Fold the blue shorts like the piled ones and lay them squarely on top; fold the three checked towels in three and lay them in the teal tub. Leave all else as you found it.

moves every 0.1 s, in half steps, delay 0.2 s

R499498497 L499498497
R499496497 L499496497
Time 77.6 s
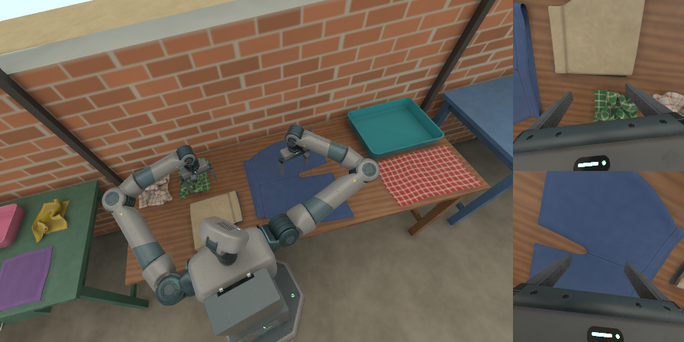C556 R519770430500600500410500456128e591728392 L399769411500600500410500456128e330713363

R499490497e499490502 L499490497e502494501
R499480497e499480502 L499480497e502484501
R499468497e499468502 L499470497e501472503
R499458497e499458502 L499460497e501462503
R499448497e499450502 L499450497e501454503
R499440497e499442502 L499440497e502446501
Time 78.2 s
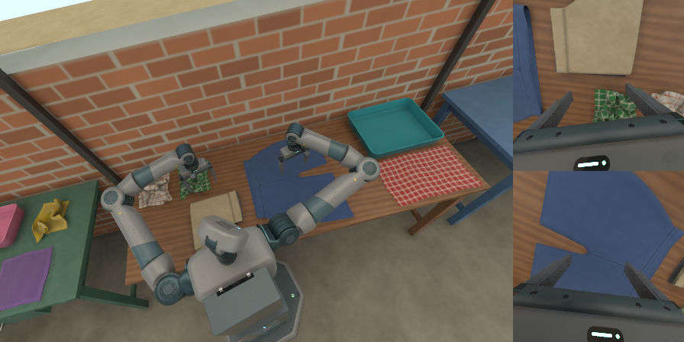C556 R520766430500600500410500456128e591724392 L399765410500600500410500456128e330708363

R499430497e497436501 L499432497e503440502
R499428497e497434501 L499428497e504438500
R499436497e497440501 L499436497e503444502
R499442497e499444502 L499442497e502448501
R499448497e499446502 L499448497e501450503
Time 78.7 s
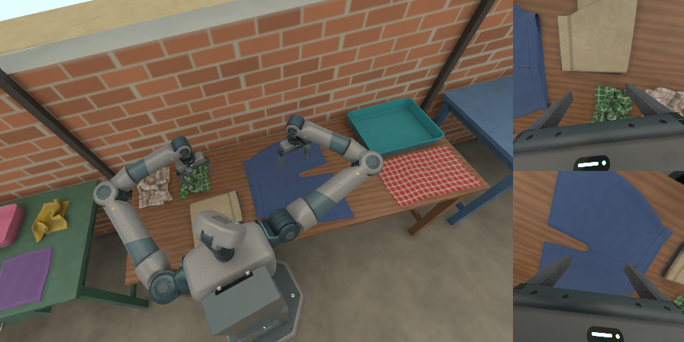C556 R520753430500600500410500456128e591712392 L399752411500600500410500456128e330696362

R499442497e499442502 L499444497e501446503
R499440497e499440502 L499442497e501444503
R499436497e499438502 L499438497e502442501
R499440497e499440502 L499442497e502446501
R499444497e499444502 L499444497e502448501
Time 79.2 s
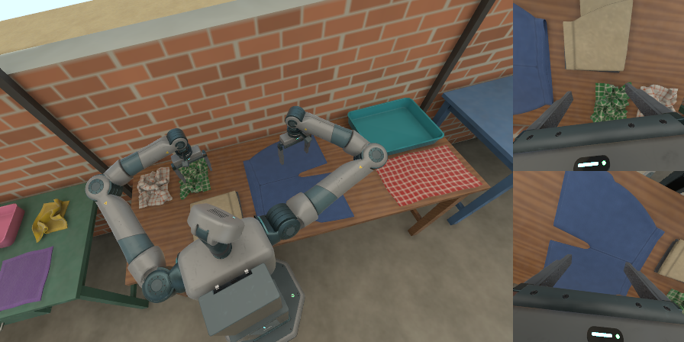C556 R520741430500600500410500456128e591701392 L399740411500600500410500456128e330685362

R499446497e499446502 L499446497e501450503
R499442497e499442502 L499442497e501446503
R499440497e499440502 L499440497e501444503
R498438496e499438502 L499438497e502442501
R498440496e499440502 L499442497e502444501
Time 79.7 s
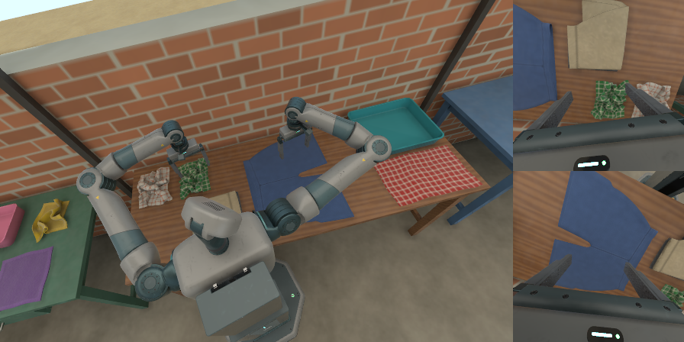C556 R520729430500600500410500456128e591690392 L399729411500600500410500456128e330674363

R498444496e499442502 L499444497e502448501
R499446497e499446502 L499448497e501450503
R499442497e499442502 L499442497e501448503
R499440497e499442502 L498442496e501444503
R499438497e499438502 L498438496e502442501
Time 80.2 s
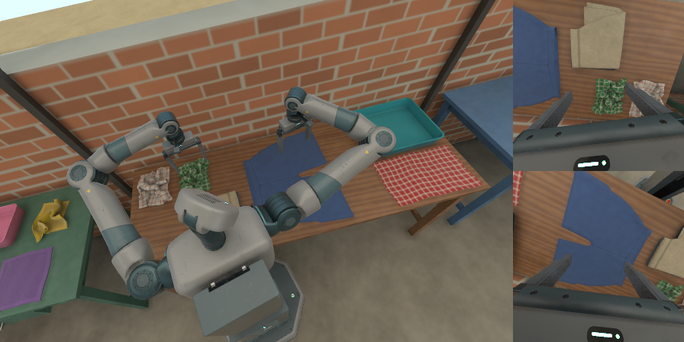C556 R520719430500600500410500456128e591678392 L399719411500600500410500456128e330663363

R499442497e499442502 L498442496e502444501
R499442497e499442502 L499442497e502446501
R499442497e499442502 L499442497e503448502
R499444497e499444502 L499444497e502450504
R499442497e499442502 L500444496e501448503
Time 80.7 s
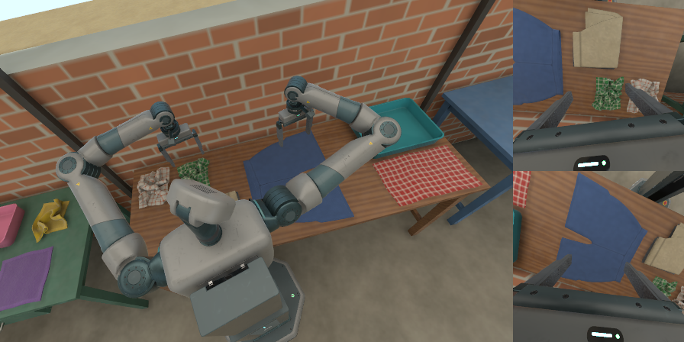C556 R520708430500600500410500456128e591667392 L399707411500600500410500456128e330651362

R498444496e499442502 L500446496e501446503
R498448496e500444500 L499450497e501448503
R499458495e500452500 L498458496e501456503
R500468496e500464500 L498468496e501468503
R499480497 L499480497
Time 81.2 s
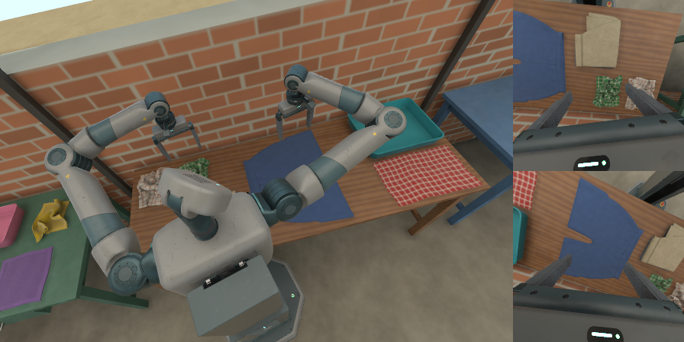C556 R519697430500600500410500456128e591656392 L399696411500600500410500456128e330640363

R499488497
hold
hold
hold
hold
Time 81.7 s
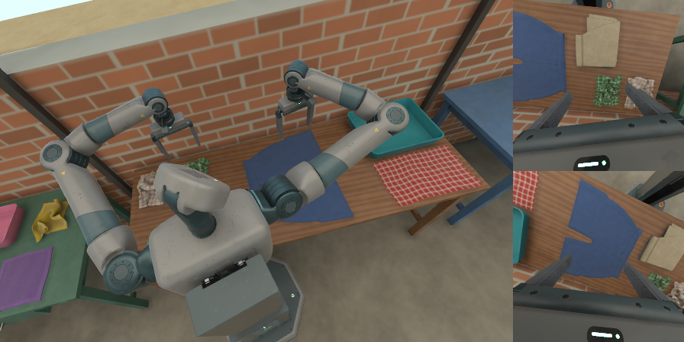C556 R520695430500600500410500456128e591654392 L399695411500600500410500456128e330638363

B500498499
B499492497
B497483494
B495473491
B493464488
L508496498 B492456485
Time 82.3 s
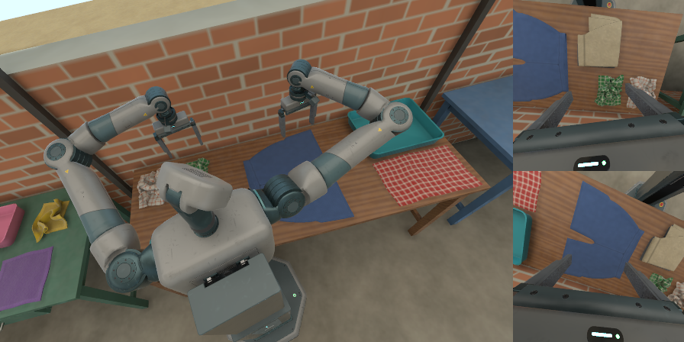C556 R526695430501600500410500457128e598654391 L406695413500600500410500457128e337638366

B491450482
B490444480
B489440478
B488436477
B488435476
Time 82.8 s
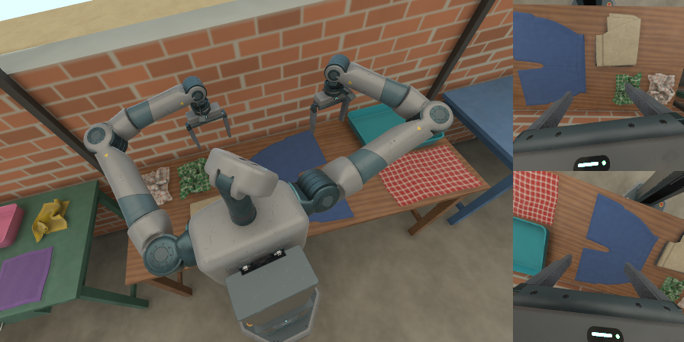C556 R566695433500600500407500464128e630654389 L445694424500600500407500464128e368638381

B487434477
B488436477
B488438478
B490442479
B490447481
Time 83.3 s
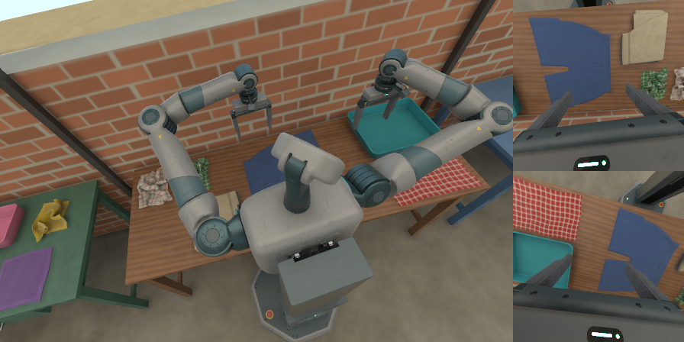C556 R606695431500600500404500471128e670653382 L485694432500600500404500471128e408638396

B492453483
B493460486
B495468489
B496478492
B497487495
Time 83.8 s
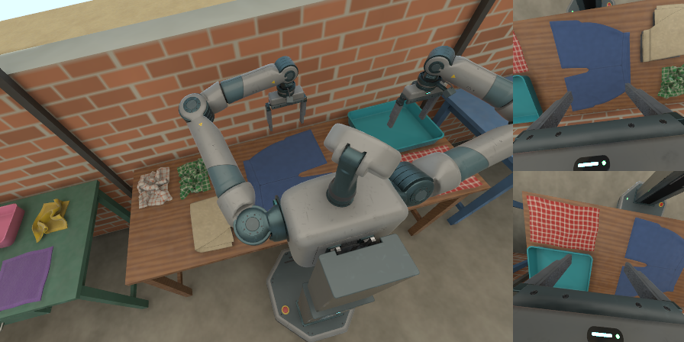C556 R638695429500600500403499477128e698653377 L517694437500600500403499477128e436638404

hold
hold
hold
hold
hold
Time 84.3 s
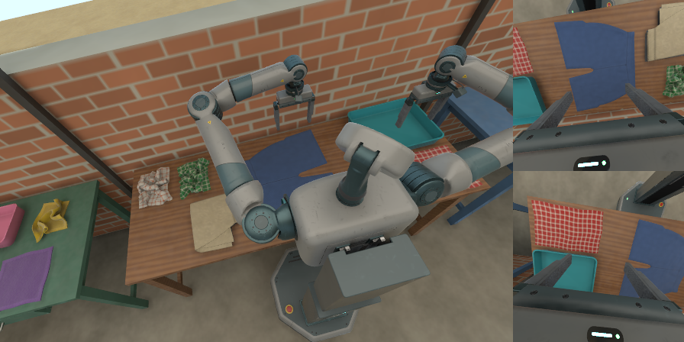C556 R640695428500600500403500477128e701653375 L518694437500600500403500477128e440638405

hold
hold
hold
hold
R482510499 L492506498
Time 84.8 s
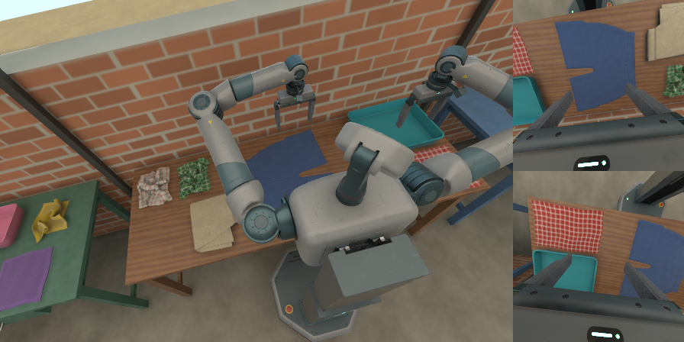C556 R641695428500600500403500477128e702653375 L519694437500600500403500477128e440638406

R466524503502500501495e492490518 L488516500502500501495
R440542507e484482535 L479528499
R420554513504500500496e477480551 L470538503504500500493
R404564517504500500500 L463546504504500500500
R393572523506500501496 L459552506506500501496
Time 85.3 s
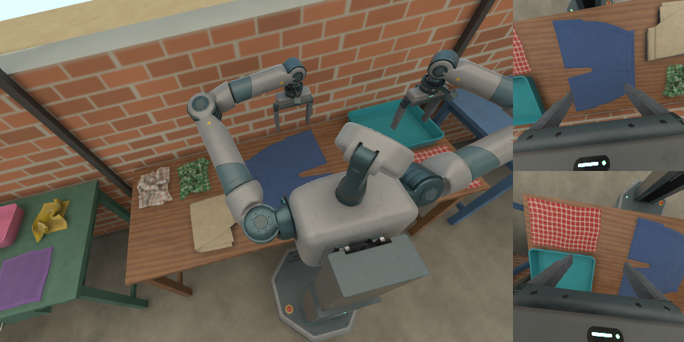C556 R633701429500600501403500477119e700651379 L517698437499600501403499477119e438640405

R390574525 L458556508504500500500
R392576529505500503496 L458558508506500501496
R395576533507498504500e437478595 L457560509
R397576537507498504496e432496599 L457562509506500501496
R400574539508498502500 L455562513
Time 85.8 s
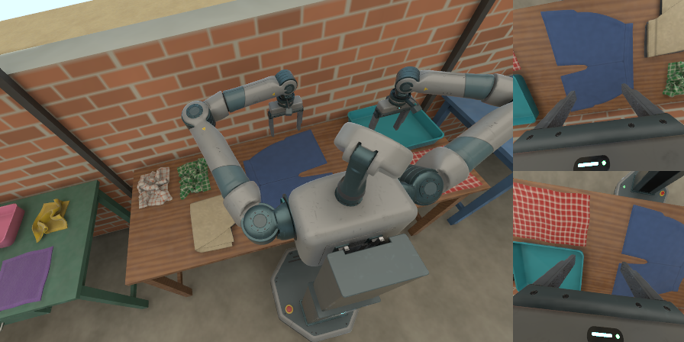C556 R612716435500600504403501478111e689642396 L508710439499600504403500477111e431647403

R405574543508500502496 L455562513506500501496
R407574547 L454562515
R410572549507500504496 L452564514506500501496
R413572553 L451564515
R418570556508500502497e412518578 L453564516506498501497
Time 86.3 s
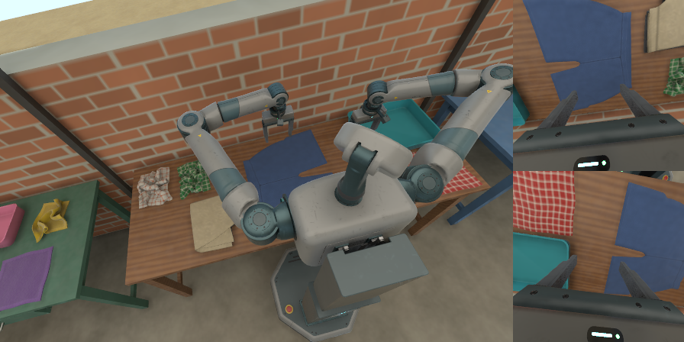C556 R593732444499600507403501477099e673643416 L500723442498600508403500477099e424655400

R423570559e412522574 L453564516506500501500
R428570562508500502496e417526565 L453566516506500501496
R434568563 L452568518507500500500
R438568566508500502495 L452570518506500501495
R445566570 L452568518
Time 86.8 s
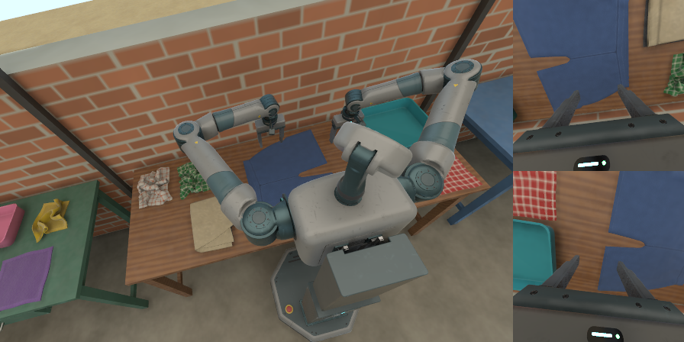C556 R578747456498599511403500477092e656648430 L490736446497599511403500477092e418664397

R447566571508500502493 L451568520506500501493
R451566575508500502500 L450570522506500501500e477538480
R451566578508500502494 L449572523506500501494e479538481
R451566583508500502500 L450572526506500501500e482538483
R452566585509500501494 L448576525508500502494e486542485
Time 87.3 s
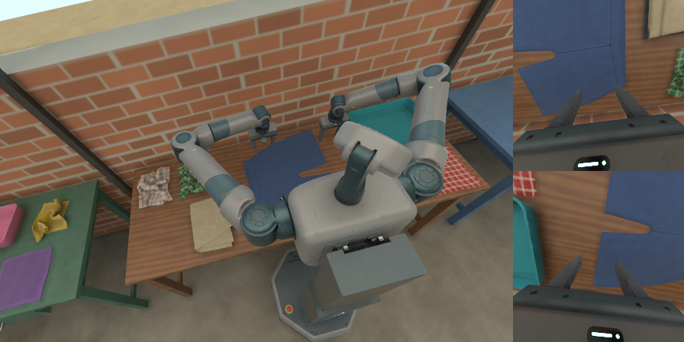C556 R567760471497599514403500477074e642656438 L480751451497599515403500477074e413672393

R453564591509500501500 L449574528
R453560595509500501494e419552527 L446576528508500502494
R455560599508500502500e420556522 L447576531e493530489
R456560602508500502494e416560520 L446578533509500501494e495544488
R459560604508500502500e417568514 L445578535
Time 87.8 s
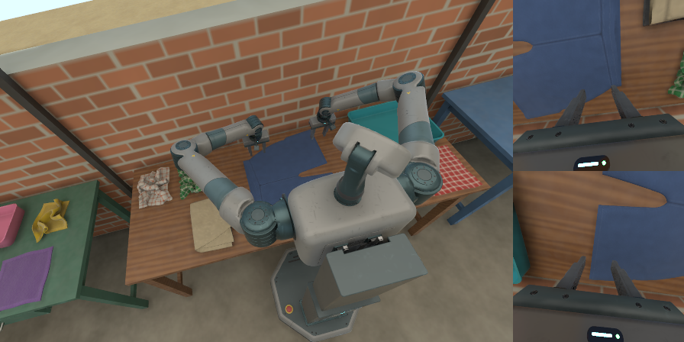C556 R556775491496598519403500477056e627667444 L468768458495598519403500477056e410680389

R462560608508500502495e413572509 L445580535508500502495
R466556605508500502500 L447576534508500502500
R470552601509500501497 L450572533508500502497
R478542585509500501500 L459560527
R484530567 L466546522
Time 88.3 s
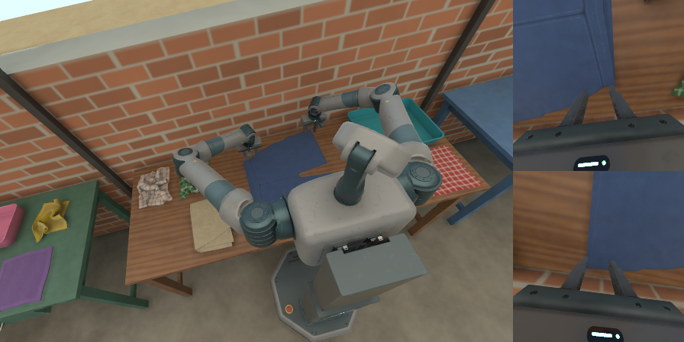C556 R548787510495597522403500477048e610681446 L459783464495597523403500477048e410688387

R493516543 L479528511
hold
L500502500
R503498499502500501500
hold
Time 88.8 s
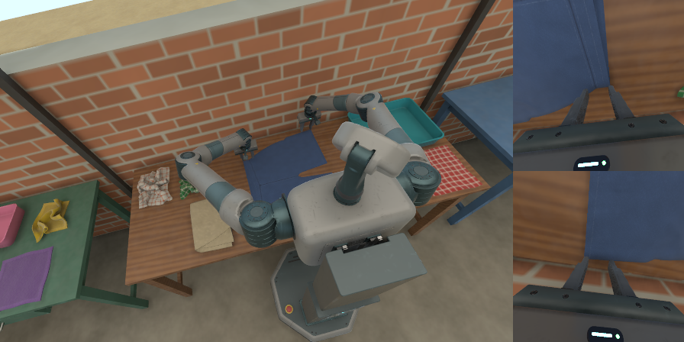C556 R546791519495597525403501477048e601687445 L454790467494597525403500477048e411692387

hold
hold
hold
R503494495 L502496497
hold
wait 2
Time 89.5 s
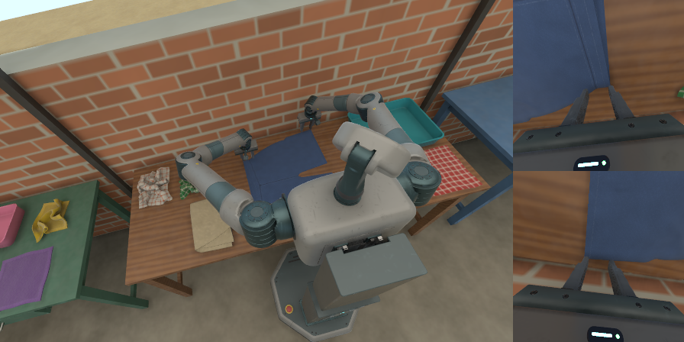C556 R546791519494597525403500477048e602687445 L454790467494597525403500477048e411692387

hold
R501500498 L501502498
R501504498 L503508499
R501510498 L503516499
R503514499 L503522499502500501500
R503520499 L503526499
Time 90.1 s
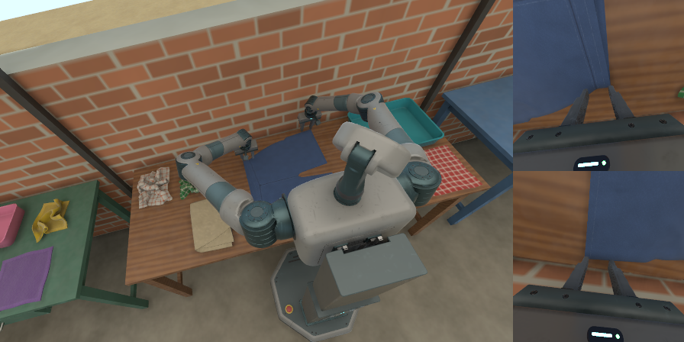C556 R546792519494597525403500477048e602688445 L454791467494597525403500477048e411692387

R504522498 L503528499
R502524497 L504528500
R501524498 L504528498
R499522497 L502524497
R499518497 L501518498
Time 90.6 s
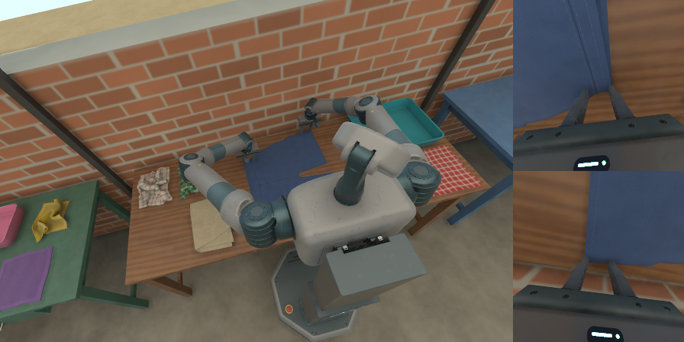C556 R547797520494597525403500477048e600691445 L455797468494597525403500477048e413696387

hold
L501504498
hold
hold
R500502496500500500492 L503504499500500500492
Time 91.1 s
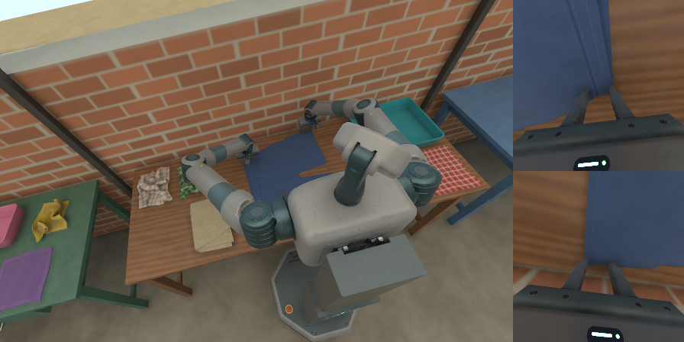C556 R546799520494597525403500477048e599693444 L455798467494596526403500477048e413697388

R496502495500500500490 L505504499500500500490
R496502495500500500495 L507504500
R494502494500500500490 L507504500499500497490
R496502495 L510504499499500497490
R494502494500500500497 L509504501501500498496
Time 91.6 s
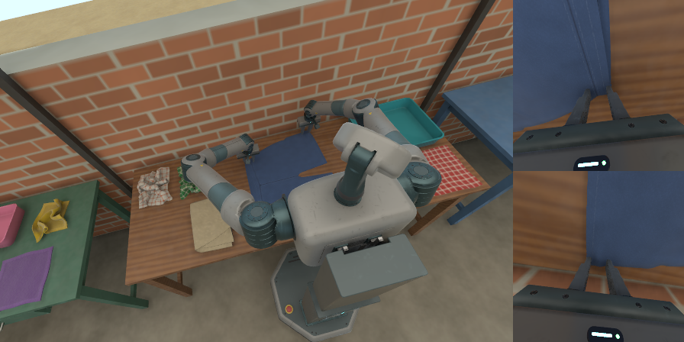C556 R546799519494597525403500477029e598693444 L455798468494596525403500477029e414697388

R493502496 L510504499
R493502496500500500493 L510504499500500500493
R491502495 L510504499
R493502496500500500495 L509504501498500499495
R493502496 L511504502
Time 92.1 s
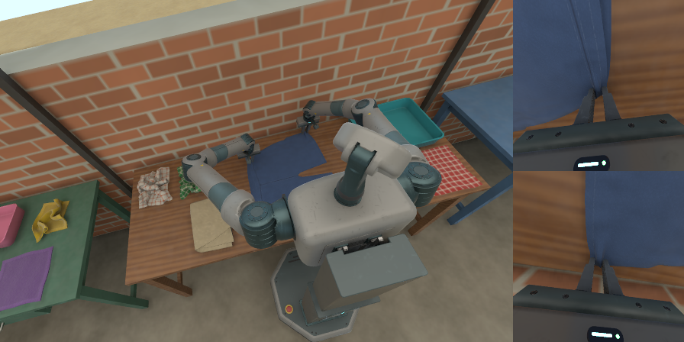C556 R544799519494597525403501477014e597693444 L457798468494597525403500477015e415697389

R494502494500500500495 L509504501500500500494
R492502493 L512504500
R494502494500500500495 L510502499500500500494
R491500495500500500495 L512502500500500500494
R493500496 L509502501501500498495
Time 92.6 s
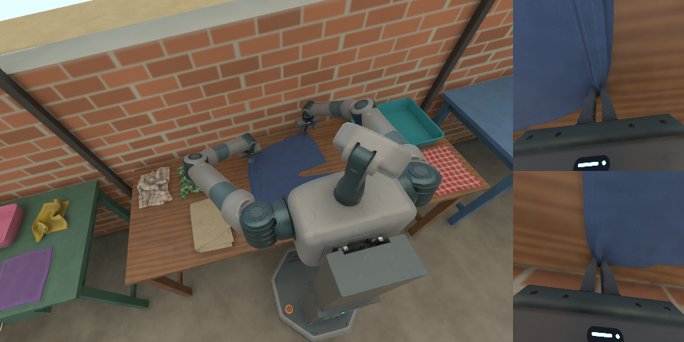C556 R543799519495597525403501477008e596694444 L459798468494597525403500477010e416698390

L507502500501500498495
L505502499501500498495
hold
hold
hold
R501488494502500501500 L502496497
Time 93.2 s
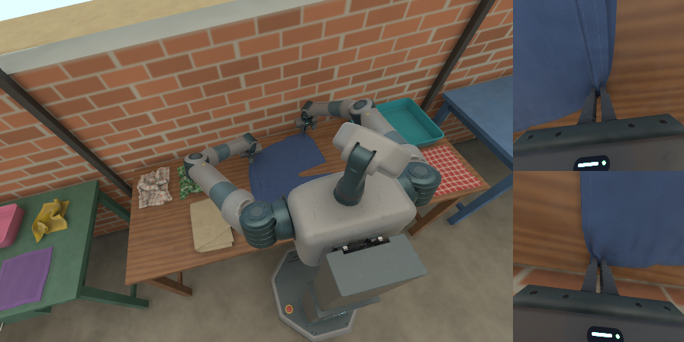C556 R542799518495597525403501477008e595693444 L460798469494596526403500477010e416698390

R502472492 L501486494
R505448487503500502500 L501474491502500501500
R506428482503500502500 L501460491503500502500
R506418474505500503500 L502452489506500501500
R507412469506500501500 L504450486506500501500
R510416464506500501500 L502454485506500501500
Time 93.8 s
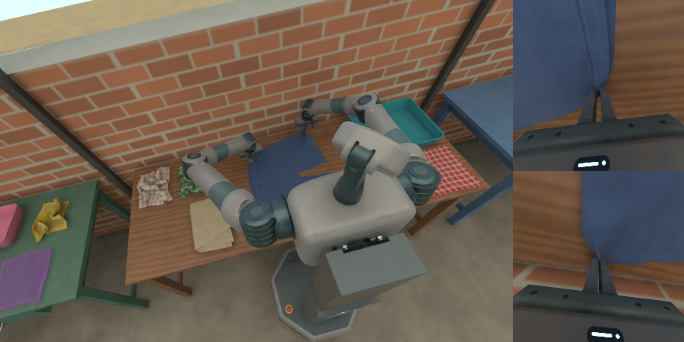C556 R542791517494596527403500477004e603685446 L460795468494596527403500477010e414695389

R509420461506500501500e546430501 L502456485508500502500
R512424456506500501500 L504458486508500502500
R511426453508500502500 L505460484508500502500
R514428445508500502500 L504462481508500502500
R514432441508500502500 L505464480510500503500
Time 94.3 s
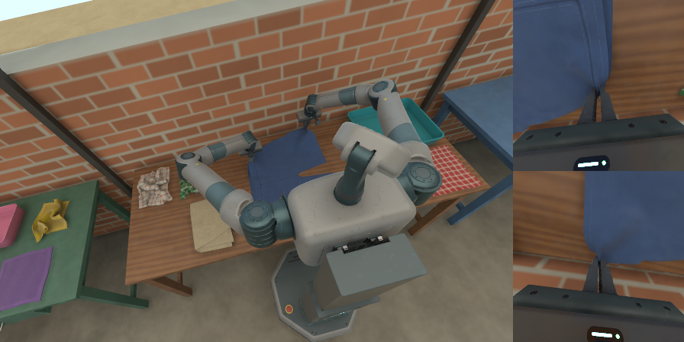C556 R544775510493594532403500477004e613670446 L460786465493595532403500477010e409691386

R517434436508500502500 L505466480511500502500
R517438431509500501500 L505468480511498502500
R518440427509500501500 L505470480511498502500
R518444422509500501500 L506472478510500503500
R517450420508500502500 L504476477508500502500
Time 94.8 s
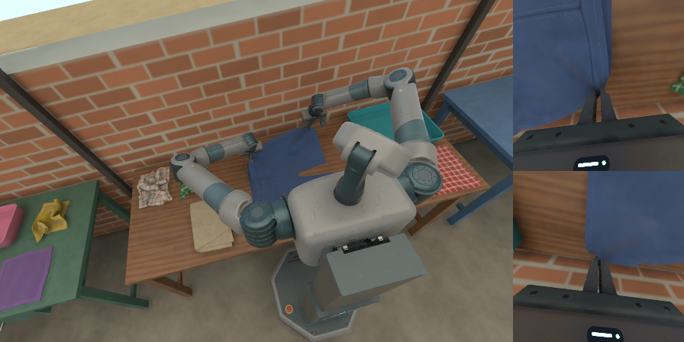C556 R547760496491592539403500477004e624659444 L461778461491592539403501476010e406689382

R518456422508500502500e536470486 L503478479508500502500
R515464432506500501500 L504484481506500501500
R514472445504500500500 L504488486506500501500
R509484466 L502494489
L501496494
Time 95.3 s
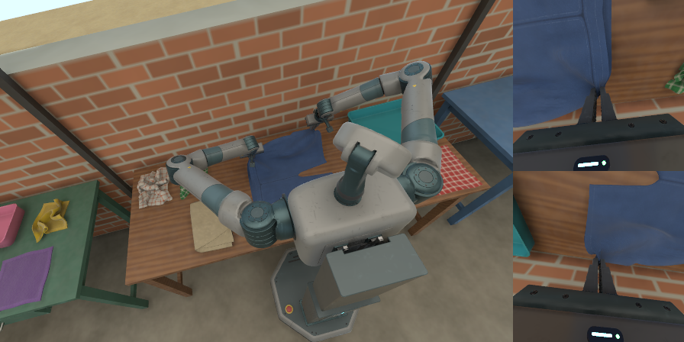C556 R550752483490589544403500477004e632653441 L462775458490590543403501477010e403689380

R502496492
R500498496
hold
hold
hold
